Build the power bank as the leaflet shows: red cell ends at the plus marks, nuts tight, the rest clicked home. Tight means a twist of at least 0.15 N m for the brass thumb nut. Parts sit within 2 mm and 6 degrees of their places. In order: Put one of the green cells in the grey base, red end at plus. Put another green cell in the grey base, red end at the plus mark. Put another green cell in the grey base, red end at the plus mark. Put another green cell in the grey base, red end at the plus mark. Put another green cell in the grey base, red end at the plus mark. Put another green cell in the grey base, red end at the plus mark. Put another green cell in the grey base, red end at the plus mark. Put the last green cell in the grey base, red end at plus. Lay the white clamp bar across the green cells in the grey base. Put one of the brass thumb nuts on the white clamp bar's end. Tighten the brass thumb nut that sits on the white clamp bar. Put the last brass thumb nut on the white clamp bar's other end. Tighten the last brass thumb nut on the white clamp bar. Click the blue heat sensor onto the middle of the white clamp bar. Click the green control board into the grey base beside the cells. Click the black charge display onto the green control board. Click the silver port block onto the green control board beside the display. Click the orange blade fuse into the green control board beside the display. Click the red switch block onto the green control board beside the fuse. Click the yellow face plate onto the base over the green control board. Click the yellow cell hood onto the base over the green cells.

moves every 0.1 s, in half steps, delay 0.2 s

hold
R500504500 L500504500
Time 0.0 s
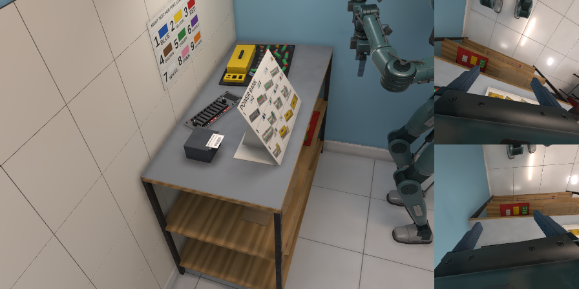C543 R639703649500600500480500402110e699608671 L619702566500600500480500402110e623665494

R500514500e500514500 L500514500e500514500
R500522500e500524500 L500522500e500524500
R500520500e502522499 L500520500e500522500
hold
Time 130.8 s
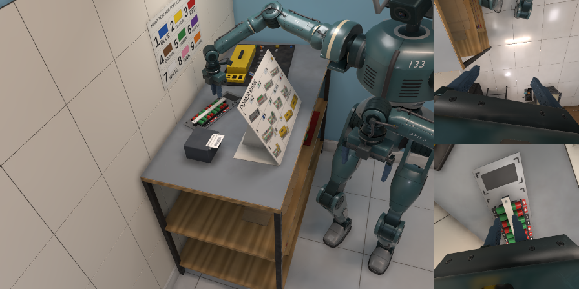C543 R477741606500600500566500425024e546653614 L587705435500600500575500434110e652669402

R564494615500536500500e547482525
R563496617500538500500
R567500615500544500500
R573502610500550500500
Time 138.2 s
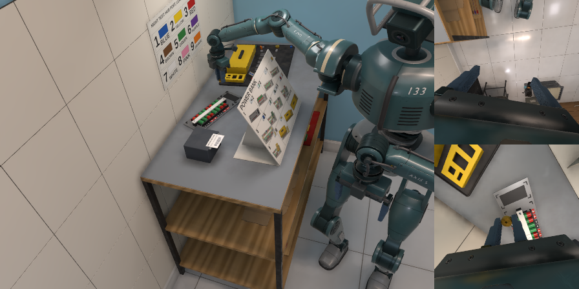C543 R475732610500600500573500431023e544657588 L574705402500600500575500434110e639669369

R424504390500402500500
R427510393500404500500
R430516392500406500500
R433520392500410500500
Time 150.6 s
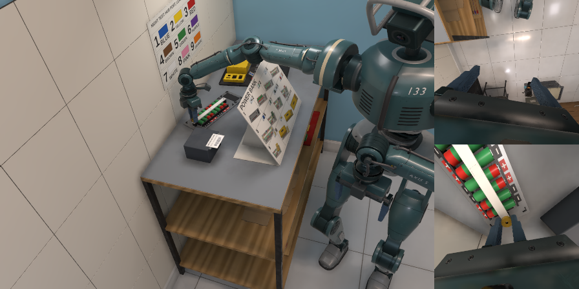C543 R446749567500600492538493408021e517669567 L574705402500600500575500434110e639669369

R499500502498612490500
R499500502498612490500
R499500502499612492500
R499500502499612492500
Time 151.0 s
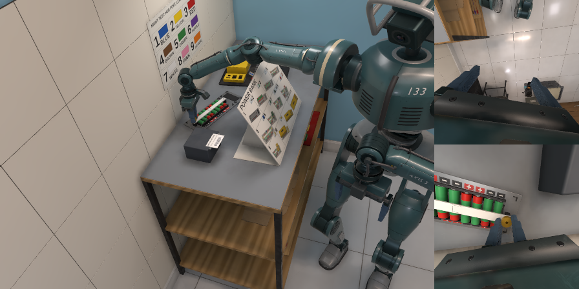C543 R446749567500600492457493410021e517670566 L574705402500600500575500434110e639669369

R500500503499612492500
R500500503499610492500
R500500503499612492500
R500500503500612490500
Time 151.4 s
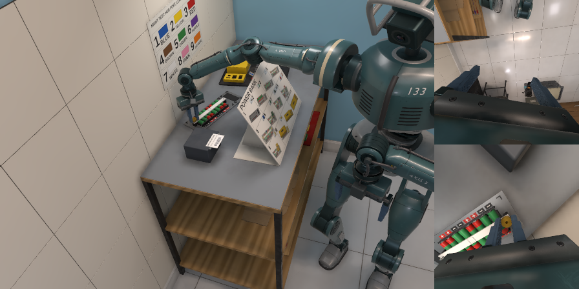C543 R446749567500600491408496461021e517670566 L574705402500600500575500434110e639669369

R500498503500612490500
R500498503500612490500
R500498503500606490515
R500498503499566492507
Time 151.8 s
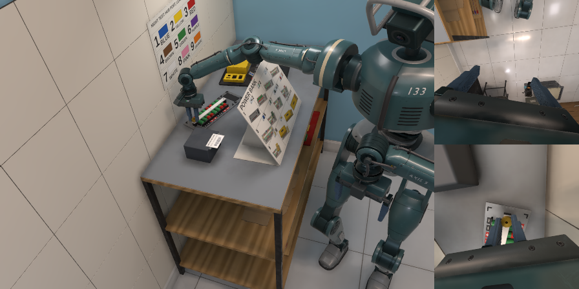C543 R446749567499600492413503549021e518669567 L574705402500600500575500434110e639669369

R503500500498524496500
hold
R500500500500492500500
R500500500500454503500
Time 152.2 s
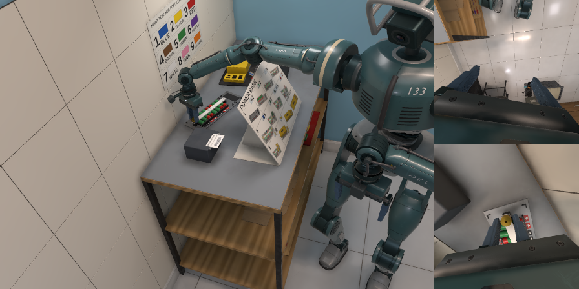C543 R447749567500600491432506573028e517669567 L574705402500600500575500434110e639669369

R498500499501414508500
R500500500501394508500
R500500500501390508500
R500500500501388508500
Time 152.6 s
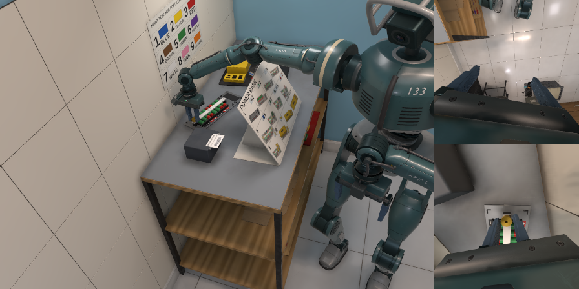C543 R446749567500600492404502529028e517670566 L574705402500600500575500434110e639669369

R500500500500388510500
R500500500500388510500
R500500500501388508500
R500500500501388508500
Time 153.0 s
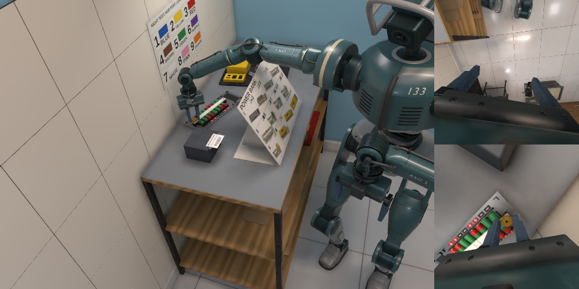C543 R446749567500600491414495450028e517670567 L574705402500600500575500434110e639669369

R500500500501388508500
R500500500501388508500
R500500500501388508500
R500500500500388510500
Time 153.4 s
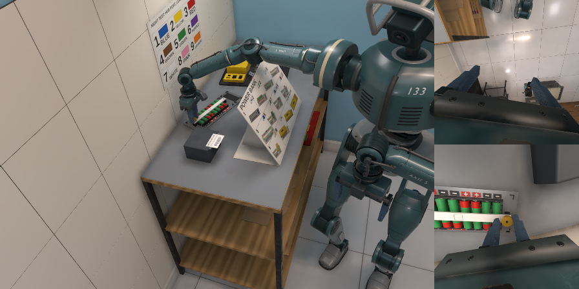C543 R446749567500600492479492403028e517670566 L574705402500600500575500434110e639669369

R500500500500388510500
R500500500501388508500
R500500500502388510500
R500500500500388510500
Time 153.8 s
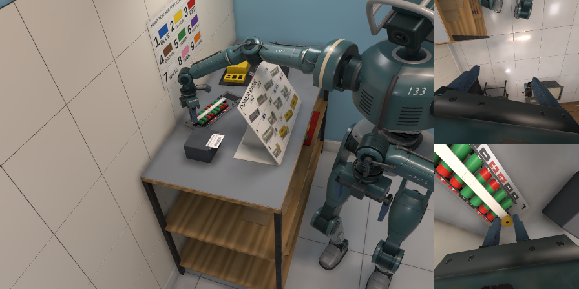C543 R446749567500600491558493419028e517670566 L574705402500600500575500434110e639669369

R502500501500388510500
R500502500501390508500
R500500500502388510500
R500500500501388508500
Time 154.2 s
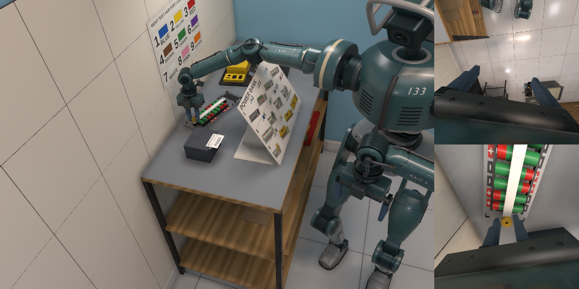C543 R446749568500600491599499487028e517670566 L574705402500600500575500434110e639669369

R500498500501396508500
R500500500501434506500
R500500500500476503500
hold
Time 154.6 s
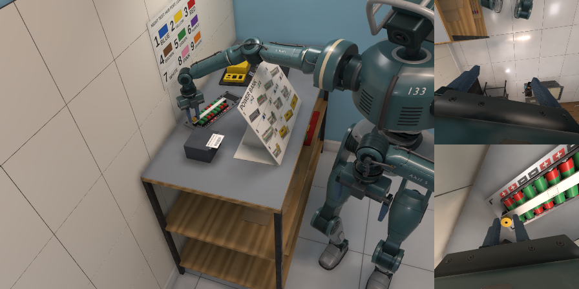C543 R446749567500600492585504553028e517670567 L574705402500600500575500434110e639669369

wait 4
R500500503
hold
hold
hold
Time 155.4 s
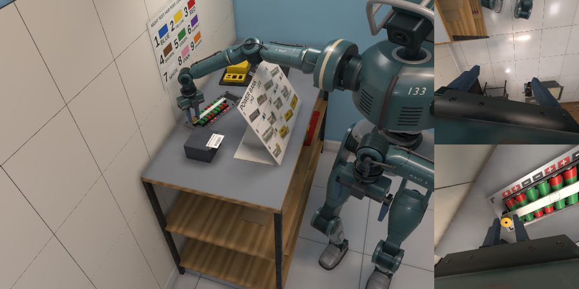C543 R446749568500600492584505554028e517670567 L574705402500600500575500434110e639669369

R500500497
hold
R500500497
R498502499500500500486
hold
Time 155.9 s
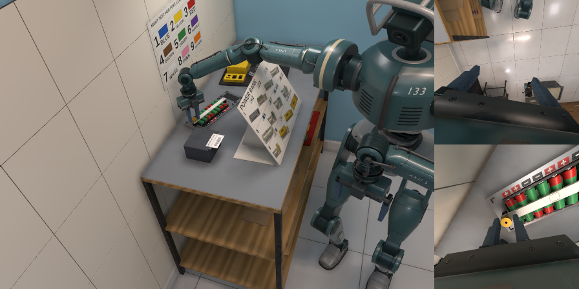C543 R446749567500600492584505554028e517670567 L574705402500600500575500434110e639669369

R500500500
hold
R500500500498506499500
R500500500498544496500
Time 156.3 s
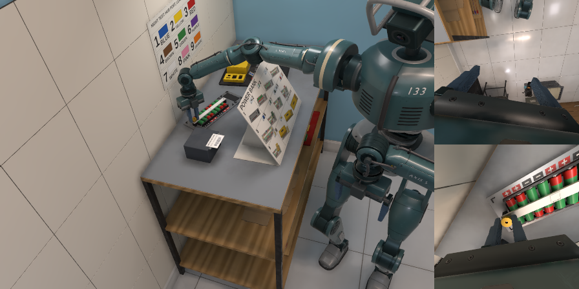C543 R446749567500600492584505554022e517670566 L574705402500600500575500434110e639669369

R500500500501588493500
R500500500500608490500
R500500500500612490500
R500500500499612492500
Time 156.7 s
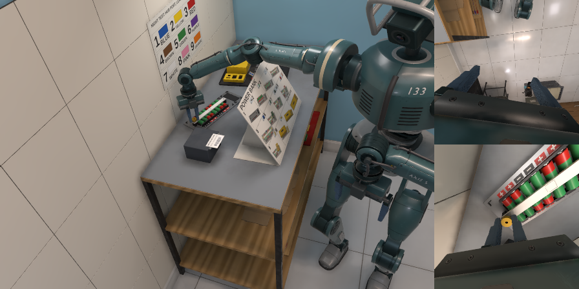C543 R446749567500600492599502515022e517670566 L574705402500600500575500434110e639669369

R500500500498612490500
R500500500499610489500
R500500500499612489500
R500498500498614490500
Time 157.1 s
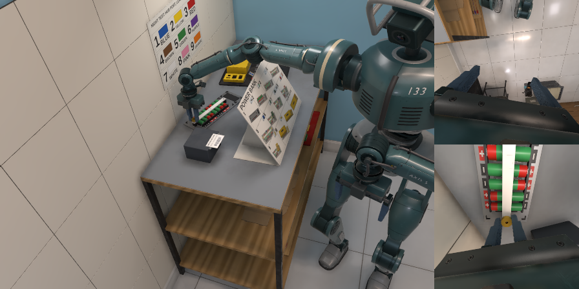C543 R446749567499600492579496438022e517670567 L574705402500600500575500434110e639669369

R500498500496612492500
R500498500498612490500
R500498500496610489500
R500498500496612492500
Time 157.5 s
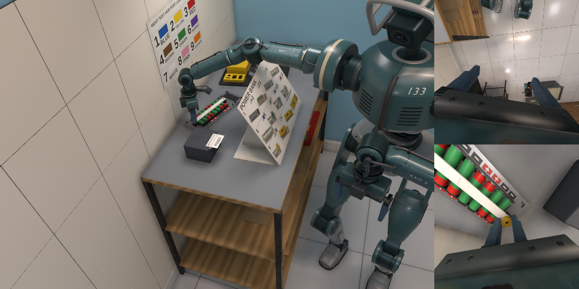C543 R446749567499600493507493401022e517670567 L574705402500600500575500434110e639669369

R500498500498610493500
R500498500499614492500
R500498500498612490500
R500498500499610492500
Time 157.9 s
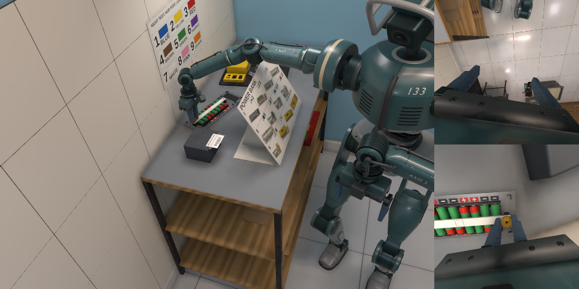C543 R446749567500600492432494427022e517670567 L574705402500600500575500434110e639669369

R500498500500612490500
R500500500500612490500
R500500500498612490500
R500500500498612490500
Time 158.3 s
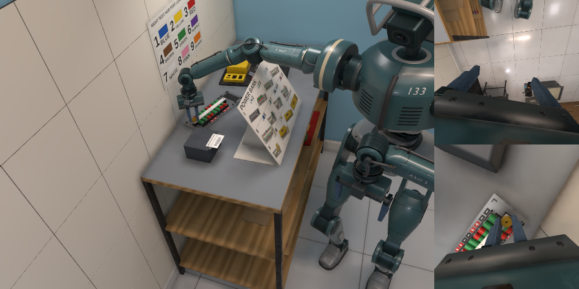C543 R446749567500600492400500501022e517670567 L574705402500600500575500434110e639669369

R502500501499606489514
R502500501501564493506
R500500500500524497500
R501500498498504499500
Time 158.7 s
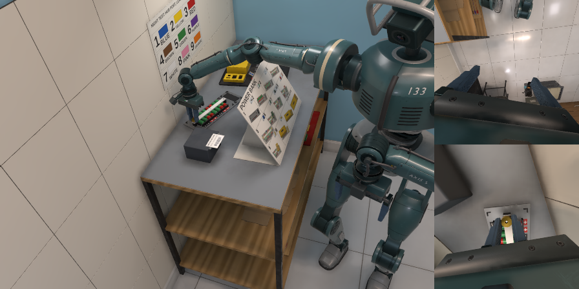C543 R446749567499600492429505570027e517670567 L574705402500600500575500434110e639669369

R501500498498492499500
R501500498500454503500
R500500500501414508500
R500500500501392508500
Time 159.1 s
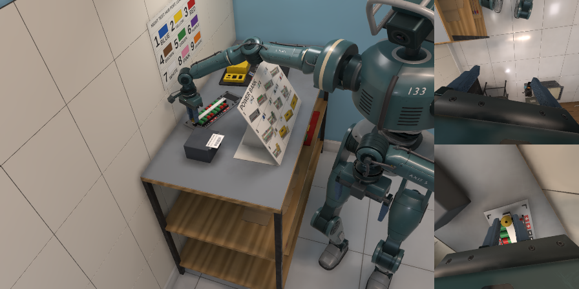C543 R446749567500600491428506569028e517670566 L574705402500600500575500434110e639669369

R500500500501388508500
R500500500501388508500
R500500500500388510500
R500500500500388510500
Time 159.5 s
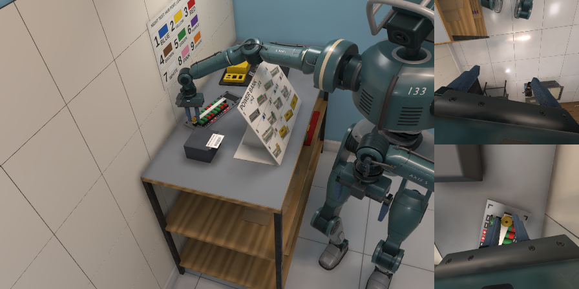C543 R446749567500600492400500498028e517670566 L574705402500600500575500434110e639669369

R500500500501388508500
R500500500501388508500
R500500500501390508500
R500500500501390508500
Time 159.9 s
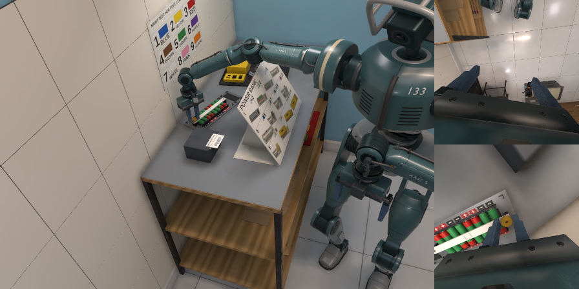C543 R446749567500600492434494425028e517670566 L574705402500600500575500434110e639669369

R500500500501388508500
R500502500500388510500
R500500500500388510500
R500500500501390508500
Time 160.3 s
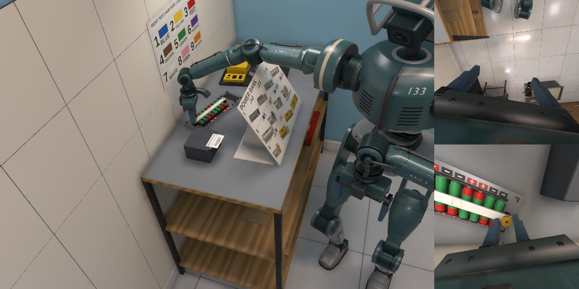C543 R446749567500600492510492401028e517670566 L574705402500600500575500434110e639669369

R500500500501388508500
R500500500500388510500
R502500501501388511500
R500500500501390511500
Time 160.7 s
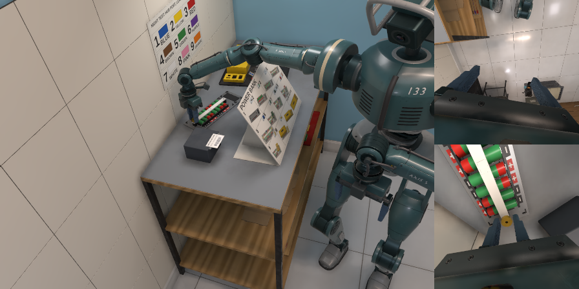C543 R446749567500600491580494440028e517671566 L574705402500600500575500434110e639669369

R500500500501388508500
R500500500501388508500
R500500500501396508500
R500500500501434506500
